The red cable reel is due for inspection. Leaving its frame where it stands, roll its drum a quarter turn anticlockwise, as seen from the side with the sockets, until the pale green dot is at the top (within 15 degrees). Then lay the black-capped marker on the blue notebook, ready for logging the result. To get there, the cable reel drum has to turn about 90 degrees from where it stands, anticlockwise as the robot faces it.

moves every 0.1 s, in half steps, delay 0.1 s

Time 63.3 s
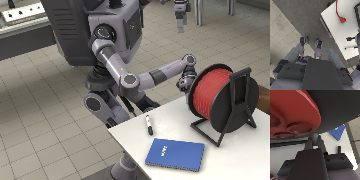C531 R536709550495565424426446460020e475671559 L541656650500600499472499404094e537613721

R479454488485500528500e532390493
R481452489484500530500e535392506
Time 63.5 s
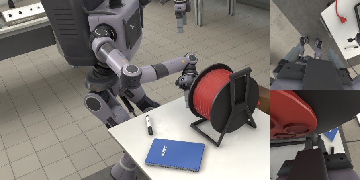C531 R533704549488559420432437463020e478659558 L541656650500600499472499404094e537613721

R485450490484502530500e536404517 Le500502500
R490450493485502528500e535422525
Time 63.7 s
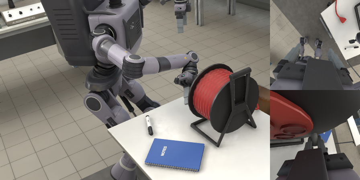C531 R532699548482553417440427467019e482649560 L541656650500600499472499404094e537614721

R494454495486502524500e533438529
R497462496488502521500e528450529
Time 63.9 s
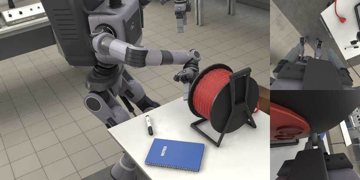C531 R532696548478548415446422470019e486642563 L541656650500600499472499404094e537614721

R499472497491502514535e520464523
R499486497495500506500
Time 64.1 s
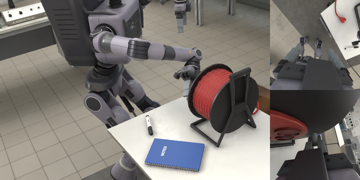C531 R531692548474543414452417473018e488638566 L541656650500600499472499404094e537614721

hold
hold
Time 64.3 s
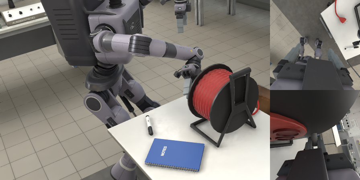C531 R531691547473541413453415474045e488637566 L541656650500600499472499404094e537614721

hold
hold
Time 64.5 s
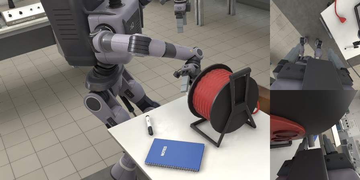C531 R531691547473541413453415474054e488637566 L541656650500600499472499404094e537614721

hold
hold
R488500521502502496500e499490502
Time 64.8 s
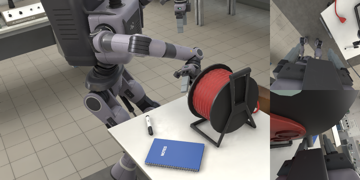C531 R531691547473541413453415474054e488637566 L541656650500600499472499404094e537614721

R474504541503504493500e498480504
R463512546510510485500e489484495
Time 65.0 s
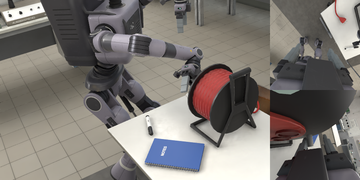C531 R529692550473543414451417474054e488635567 L541656650500600499472499404094e537614721

R457520544517516477500e477494483
R450528536521518474500e470490479
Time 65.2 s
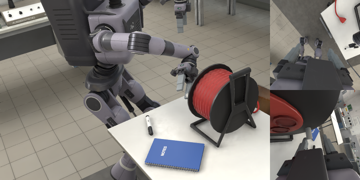C531 R525693555472548417445421473054e486634565 L541656650500600499472499404094e537614721

R447532532519518474500e465490477
R444534529519518474500
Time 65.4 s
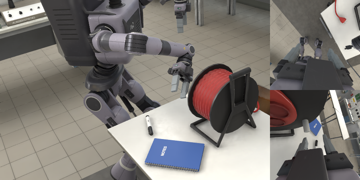C531 R520696559473557423436429471054e482633562 L540656650500600499472499404094e537614721

R443536526521518474500
R443538522521518474500
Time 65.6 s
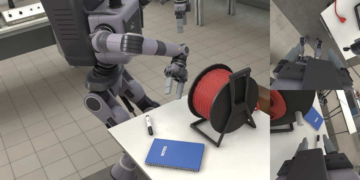C531 R513700562474565429427438470054e476635558 L541656650500600499472499404094e537614721

R445540518519516474500
R447540513518516475500
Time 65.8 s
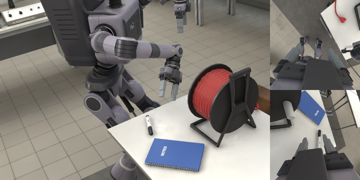C531 R507704564476573436419448471054e469637554 L540656650500600499472499404094e537614721

R451538510520518476500
R459536507521518474500
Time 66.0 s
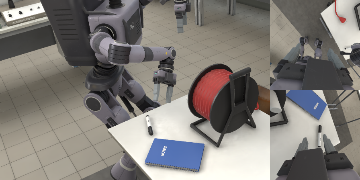C531 R502708566480579443413458473054e462640551 L540656650500600499472499404094e537614721

R465532503519516474500
R474528499519516474500
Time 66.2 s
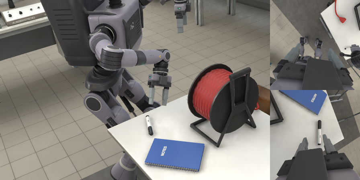C531 R497712566484585450408469476054e453642549 L541656650500600499472499404094e537614721

R481524498518516475500
R492514498511510485500
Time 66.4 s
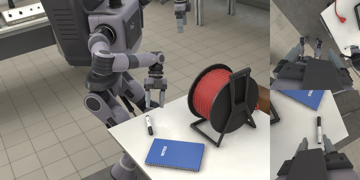C531 R495715566490590457404480480054e444645547 L540656650500600499472499404094e537614721

R498504499
hold
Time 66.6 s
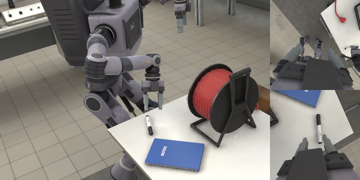C531 R494716566493592461403485482054e443645547 L540656650500600499472499404094e537614721

hold
R481514480505506494488
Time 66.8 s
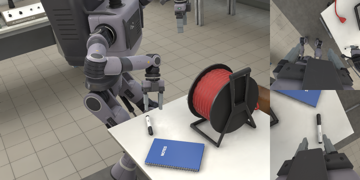C531 R494716566493592461403485482054e443645547 L541656650500600499472499404094e537614721

R465530461511512485500
R464544459516514481500
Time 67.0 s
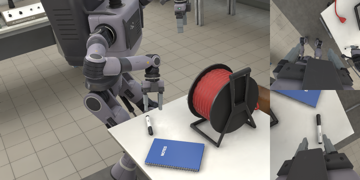C531 R492718563495593463402488485054e433648547 L541656650500600499472499404094e537614721

R472550467513514482500
R483548479508510488500
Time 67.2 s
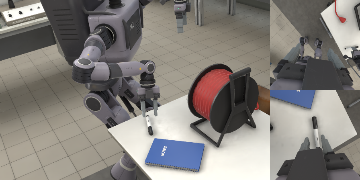C531 R488723559500595469401496490042e424651549 L540656650500600499472499404094e537614721

R492540489
R497522496
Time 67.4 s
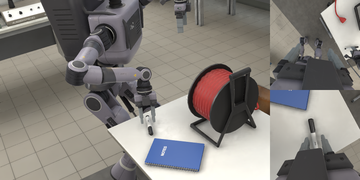C531 R487728557502596471400500493042e422652549 L540656650500600499472499404094e537614721

hold
hold
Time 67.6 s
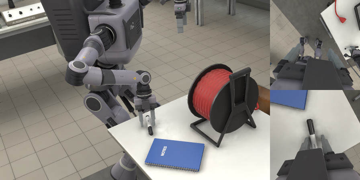C531 R487730557502596471400500493042e423652549 L540656650500600499472499404094e537614721

R499500502500500500468
hold
R500500500
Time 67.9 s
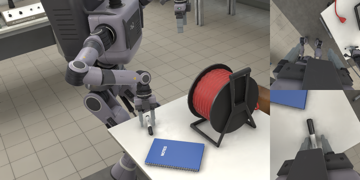C531 R487730557502596471400500493042e423652549 L540656650500600499472499404094e537614721

hold
hold
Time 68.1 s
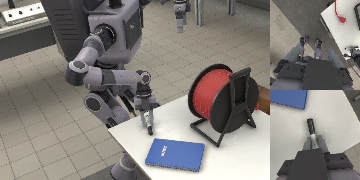C531 R487730557502596471400500493016e423652549 L540656650500600499472499404094e537614721

hold
R501496498
R505478489500498500500
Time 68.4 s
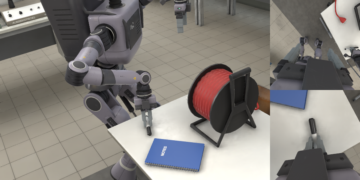C531 R487730557502596471400500493016e422652549 L540656650500600499472499404094e537614721

R511456476
R520450452500496500500
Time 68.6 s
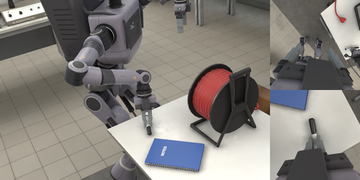C531 R487727555502596471400500492016e421652550 L541656650500600499472499404094e537614721

R532456429500494500500
R540468411500494500500
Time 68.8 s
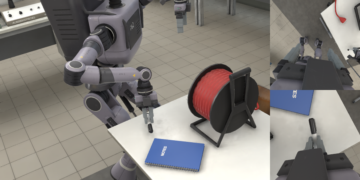C531 R491720547503596471401500489016e421652550 L540656650500600499472499404094e537614721

R543478405
R544488403498496499500
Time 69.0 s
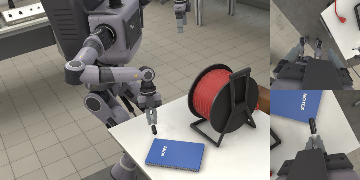C531 R495718539503596472401500488016e424651549 L540656650500600499472499404094e537614721

R543496405498494499500
R539504408498494499500
